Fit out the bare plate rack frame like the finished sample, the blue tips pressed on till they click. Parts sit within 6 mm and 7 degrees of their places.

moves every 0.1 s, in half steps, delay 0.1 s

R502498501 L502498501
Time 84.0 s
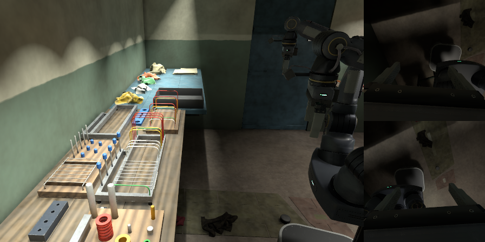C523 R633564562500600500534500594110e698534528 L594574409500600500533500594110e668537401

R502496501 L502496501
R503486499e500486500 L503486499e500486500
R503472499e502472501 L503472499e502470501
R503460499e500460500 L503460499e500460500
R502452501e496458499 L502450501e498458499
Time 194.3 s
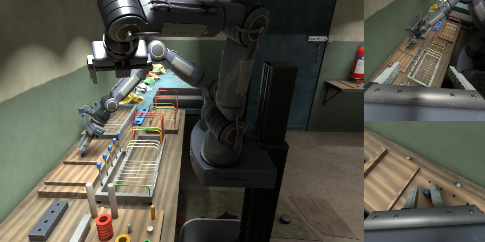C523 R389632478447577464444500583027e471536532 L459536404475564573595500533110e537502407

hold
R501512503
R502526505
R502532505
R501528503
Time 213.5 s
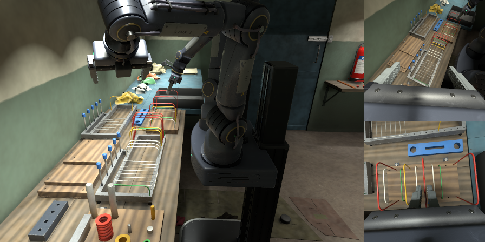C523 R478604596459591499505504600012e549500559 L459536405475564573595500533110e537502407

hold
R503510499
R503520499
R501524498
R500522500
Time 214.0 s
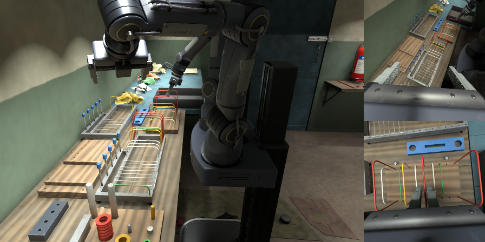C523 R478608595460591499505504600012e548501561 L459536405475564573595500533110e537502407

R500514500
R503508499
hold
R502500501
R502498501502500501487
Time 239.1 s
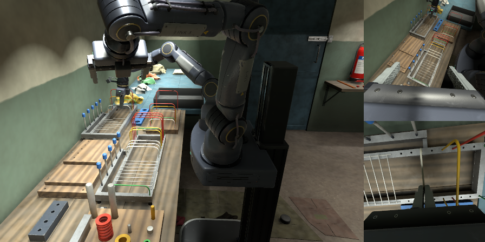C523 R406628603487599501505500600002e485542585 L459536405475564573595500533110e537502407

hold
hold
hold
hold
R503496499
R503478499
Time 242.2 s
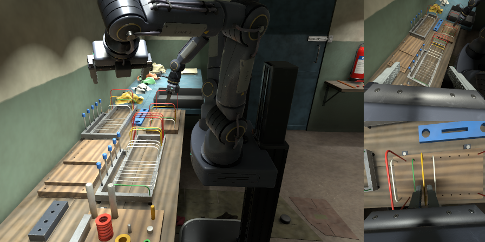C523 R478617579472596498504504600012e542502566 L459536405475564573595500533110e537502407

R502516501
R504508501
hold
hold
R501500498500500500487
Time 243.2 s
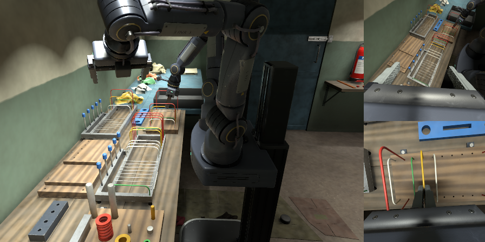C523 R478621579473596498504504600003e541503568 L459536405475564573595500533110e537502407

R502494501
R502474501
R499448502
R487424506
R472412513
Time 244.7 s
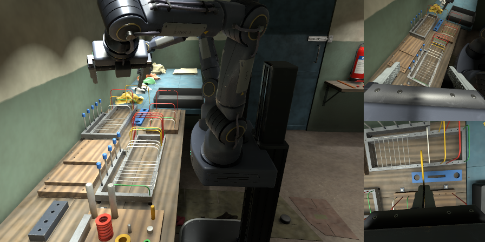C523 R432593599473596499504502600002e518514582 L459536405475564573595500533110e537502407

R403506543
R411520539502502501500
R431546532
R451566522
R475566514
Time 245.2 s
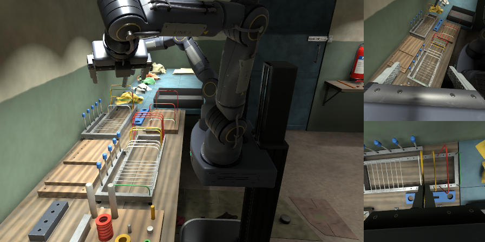C523 R409601609473596500505501600002e498530587 L458536405475564573595500533110e537502407

R491550507
R499526502502500501500
hold
R501498498
hold
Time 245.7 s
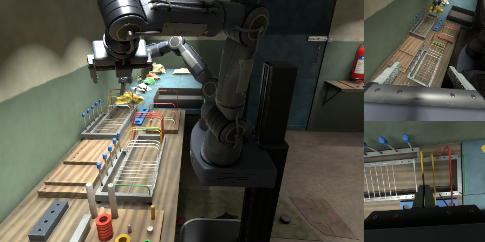C523 R406610610473596501505500600002e495534588 L459536405475564573595500533110e537502407

hold
R503502499
R503506499
R503508499
R503508499
R502510501
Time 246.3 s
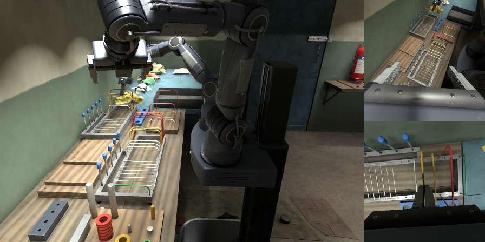C523 R406611610473596501505500600002e495534588 L459536405475564573595500533110e537502407

R502510501
R503510499
R503510499
R502508501
R503508499
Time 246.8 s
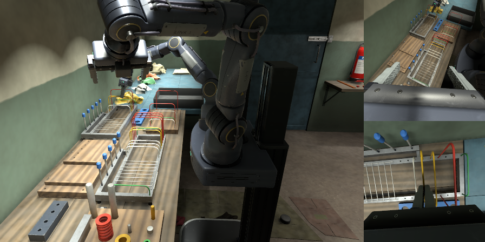C523 R406615610473596501505500600002e494535589 L459536405475564573595500533110e537502407

R503510499
R503510499
R502508501
hold
hold
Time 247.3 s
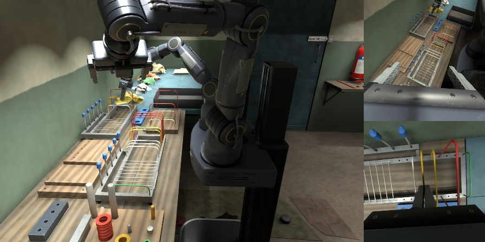C523 R406618610473596501505500600002e494536589 L459536405475564573595500533110e537502407

R503498499500500500510
hold
hold
hold
hold
R503482499
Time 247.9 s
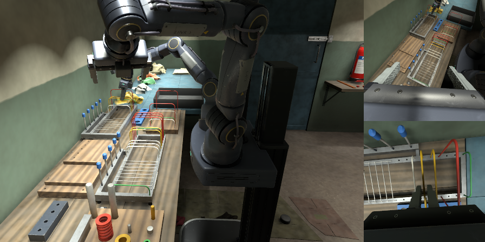C523 R406618610473596501505500600012e494536589 L459536405475564573595500533110e537502407

R503460497
R519442488499500502500
R542434473499500504500
R564442460499500504500
R576462449499500504500e576438485
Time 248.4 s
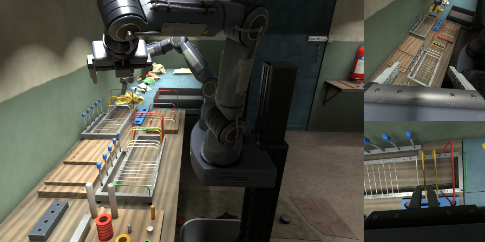C523 R412605606471596501505501600012e504524586 L459536405475564573595500532110e537502407

R582480447499500504500
R584486446499500504500
R587488445499500504500
R585490444498500506500
R587490445
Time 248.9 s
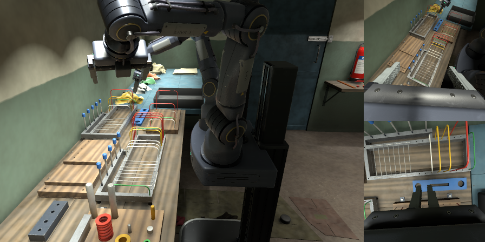C523 R434600592467594500505501600012e525510578 L459536405475564573595500532110e537502407

R587490443499498504500
R585490444499498504500
R584490446499500504500
R584490446498500506500
R586492447
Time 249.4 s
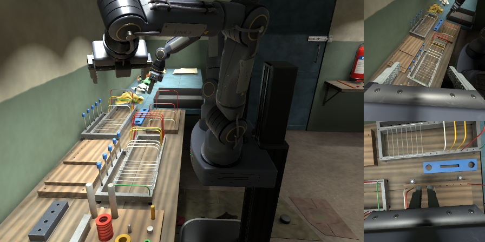C523 R455598578463593500505502600012e542502566 L459536405475564573595500532110e537502407

R583504448499500504500
R576518451499500504500
R559530462
R530536481497500501500
R513530494
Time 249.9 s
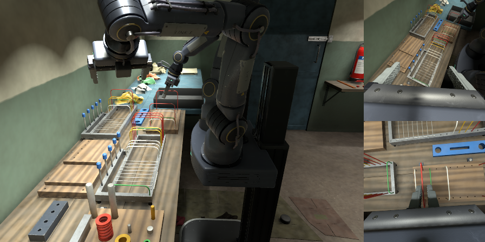C523 R476602564459591499505503600012e559500551 L459536404475564573595500532110e537502407

hold
hold
hold
hold
R500500500
R499500502
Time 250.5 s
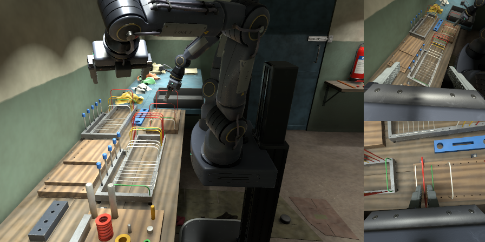C523 R477605564459591498505504600012e558500552 L459536405475564573595500533110e537502407

R499500502
hold
hold
R500512500502498501500
R501522498
R501524496
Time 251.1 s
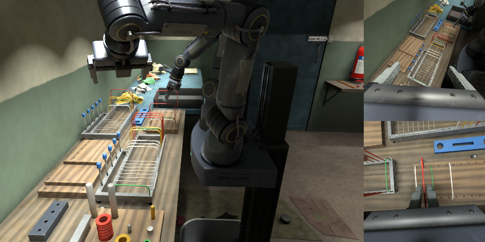C523 R476606564459591499504504600012e557500553 L459536405475564573595500533110e537502407

R501520498
R502514501
R502508501
hold
hold
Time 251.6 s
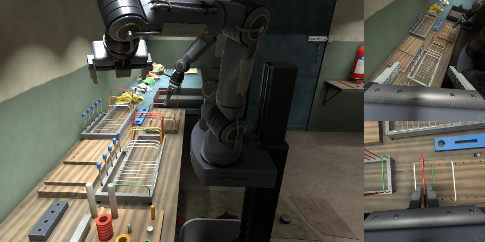C523 R476611564459591499504503600012e553500556 L459536405475564573595500533110e537502407

hold
R502500501500500500487
hold
hold
hold
R502486501
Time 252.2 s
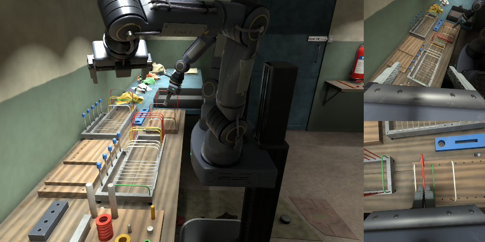C523 R476611564459591499504503600003e553500556 L459536405475564573595500533110e537502407

R502462501
R499434504
R495412507e552504451
R485408518
R468420535
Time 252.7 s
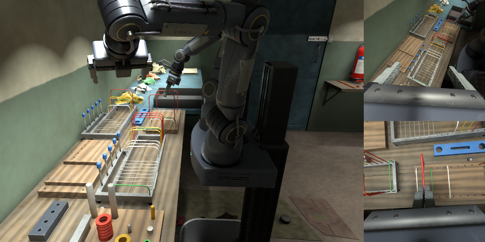C523 R475593565459591499504503600002e564500547 L459536404475564573595500532110e537502407

R450440554500500500500
R439454567
R434462574502500501500
R432466573
R432466573
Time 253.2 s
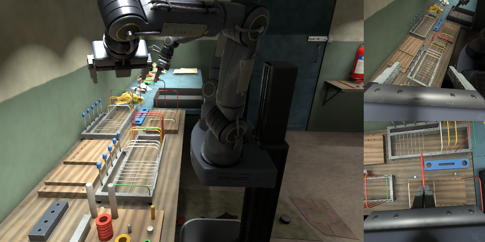C523 R459580582459591499504503600002e552500558 L459536405475564573595500533110e537502407

R431466577502502501500
R431466577
R432466575502500501500
R432466573
R432464575
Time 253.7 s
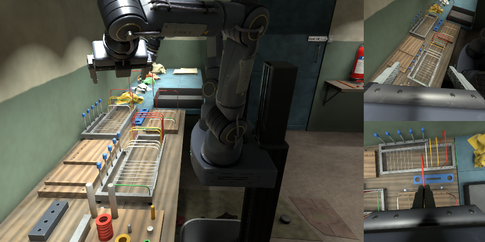C523 R441572601460592500504502600002e538504569 L459536405475564573595500533110e537502407

R432466573
R432464573
R431472577504502501500
R431486577
R436512570
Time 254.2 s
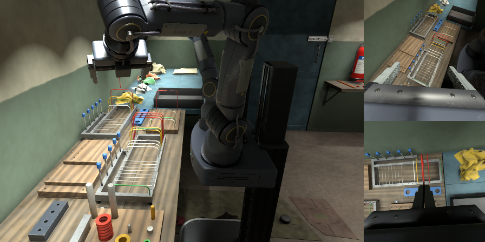C523 R420564623460592501504501600002e511519585 L459536405475564573595500533110e537502407

R445546561
R458572549
R470590536
R478594524
R485596518e491538524
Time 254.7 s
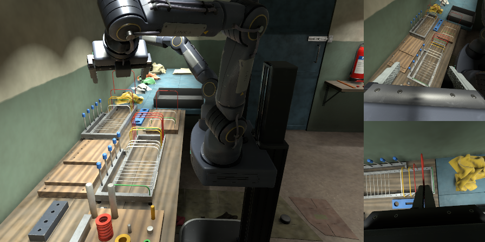C523 R409585635460592501505501600002e498535592 L459536405475564573595500533110e537502407

R491584514502500501500
R495566509
R499540502
R503514499
hold
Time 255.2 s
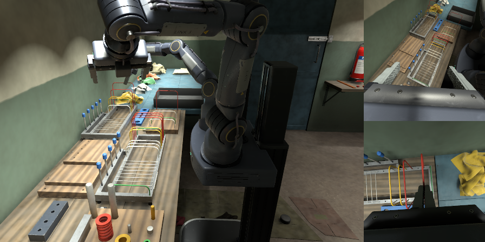C523 R407600637460591502505500600002e497540595 L459536405475564573595500533110e537502407

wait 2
R501498498
hold
R501502498
R503506499499500502500
R503510499
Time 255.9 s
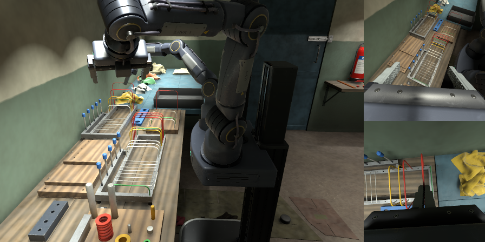C523 R407601637459591502505500600002e497540595 L459536405475564573595500533110e537502407

R502508501
R500508500
R503508499
R503512499
R502512501
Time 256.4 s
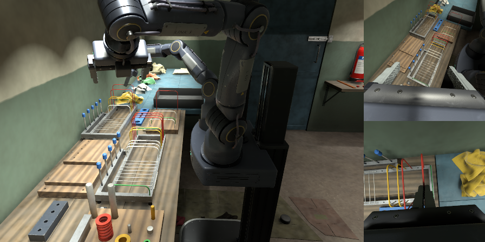C523 R407604637459591502505500600002e497541596 L459536405475564573595500533110e537501407

R502510501
R502510501
R502510501
R502510501
R502508501
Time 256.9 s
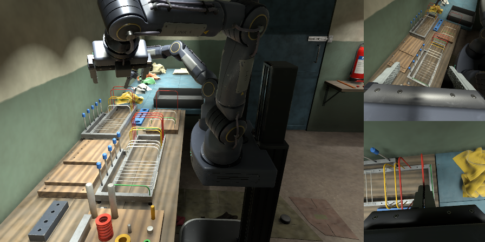C523 R407607638459591501505500600002e497542596 L459536405475564573595500533110e537502407

hold
hold
R501500498500500500510
hold
hold
hold
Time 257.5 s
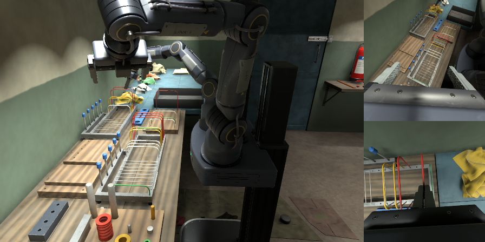C523 R407608638459591501505500600013e497542597 L459536405475564573595500533110e537502407

hold
R504480500
R506456500
R522438498
R545430493499500502500
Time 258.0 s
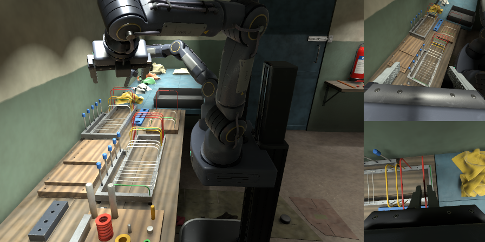C523 R408600638459591502505500600012e499538595 L458536405475564572595500533110e537502407

R573444489499500504500
R592468487500500506500
R601488486500500506500
R602498484498500506500
R604502483498500506500
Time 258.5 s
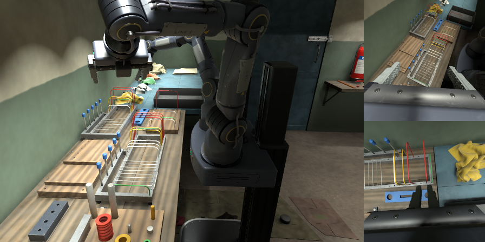C523 R432593635454589501505501600012e522520592 L459536405475564573595500532110e537502407

R606502484
R606502486499498504500
R604502485498498506500
R604504485498500506500
R604506485498500506500
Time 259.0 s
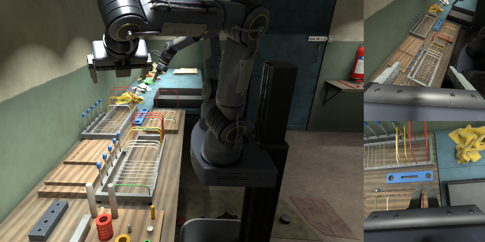C523 R457594631450587500505502600012e536511583 L459536405475564573595500532110e537502407

R595520486498500506500
R586536487
R561544491499500502500
R533544497
R513532499
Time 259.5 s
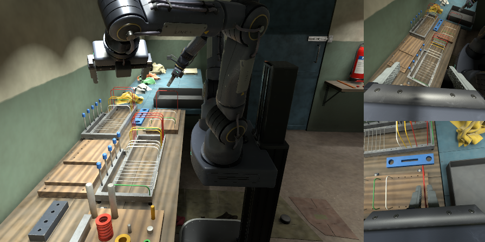C523 R479603628447585500505503600012e542506575 L459536405475564573595500533110e537502407

R503514499498498499500
hold
R503498499500500500500
R503498499
hold
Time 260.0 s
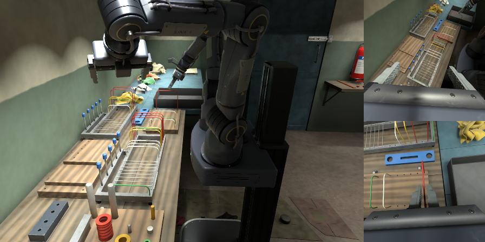C523 R479605628447585499505504600012e542507576 L459536405475564573595500533110e537502407

R501506498
R500514496502498501500
R501522496
R501524498502500501500
R503518499
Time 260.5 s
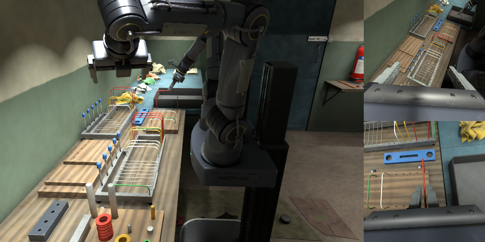C523 R479608628447585499504503600012e542507578 L459536405475564573595500533110e537502407

R501510498
hold
hold
R502498501500500500487
hold
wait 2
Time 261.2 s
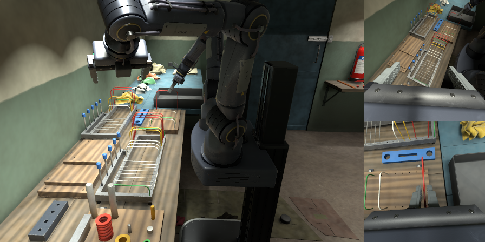C523 R479611628447585500504503600012e542508579 L459536405475564573595500533110e537502407

hold
hold
hold
R503480499
R501456498
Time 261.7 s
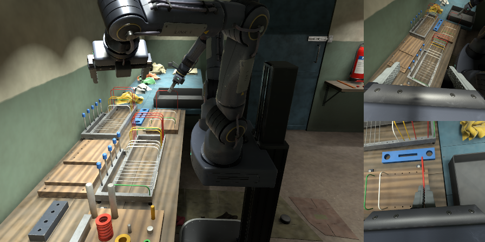C523 R479609628447585500504503600002e542508578 L459536405475564572595500533110e537502407

R492428499
R481410499
R454420502
R422444503502500501500
R401472504
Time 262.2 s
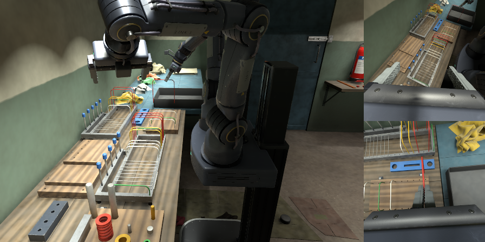C523 R471591628447585500504503600002e542504571 L459536405475564573595500533110e537502407

R394488505502500501500e481530552
R394496505e471536560
R394498505
R392496505
R394498503502502501500
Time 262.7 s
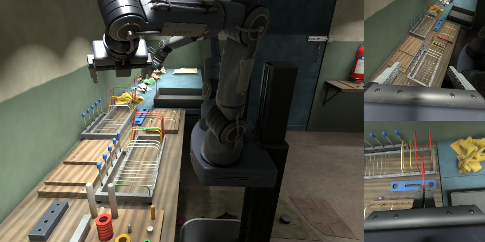C523 R439589629447585501504502600002e532514587 L459536405475564573595500533110e537502407

R394498503
R394500503
R402516504502500501500
R407534504
R435544502
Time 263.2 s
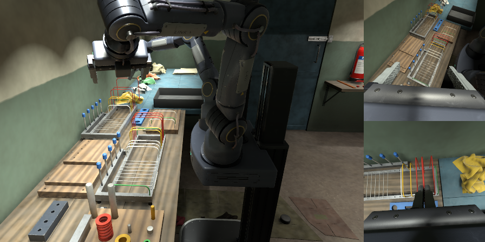C523 R413592630448585502504501600002e514525593 L459536405475564573595500533110e537502407

R472546500
R495532502
R502512501
hold
hold
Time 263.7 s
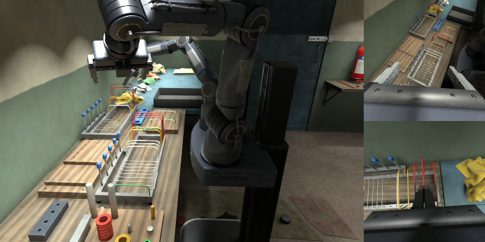C523 R406600630447585502504500600002e506532595 L459536405475564573595500533110e537502407

hold
hold
R505496498
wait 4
R501502498502500501500
R498506499
